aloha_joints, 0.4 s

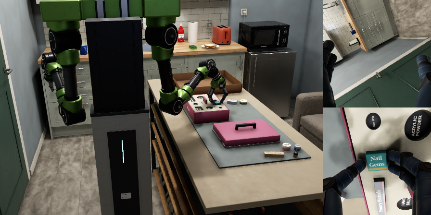R joints 52 4 117 -23 -87 -149, 314 -587 98, -1 0 -100, -2 100 0, 35, tips 0 -27 145, 12 25 147, -12 25 147. L joints 26 -3 142 0 -109 -48, 500 350 247, 89 -10 -45, -36 45 -82, 126, tips 0 75 145, 12 -74 147, -12 -74 147. Torso joints 688. Base. Camera -1489 11 827, 92 -13 -38, -15 -99 -2
[0.455, -0.050, 2.470, 0.004, -1.902, -0.830, 1.00, 0.000, 0.075, 0.145, 0.012, -0.074, 0.147, -0.012, -0.074, 0.147, 0.904, 0.066, 2.045, -0.403, -1.526, -2.603, 0.27, 0.000, -0.027, 0.145, 0.012, 0.025, 0.147, -0.012, 0.025, 0.147, 0.688, 0.000, 0.000, 0.000]

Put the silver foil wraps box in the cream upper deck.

[0.455, -0.050, 2.470, 0.004, -1.902, -0.830, 1.00, 0.000, 0.075, 0.145, 0.012, -0.074, 0.147, -0.012, -0.074, 0.147, 0.905, 0.080, 2.068, -0.402, -1.560, -2.618, 0.29, 0.000, -0.028, 0.145, 0.012, 0.027, 0.147, -0.012, 0.026, 0.147, 0.688, 0.000, 0.000, 0.000]
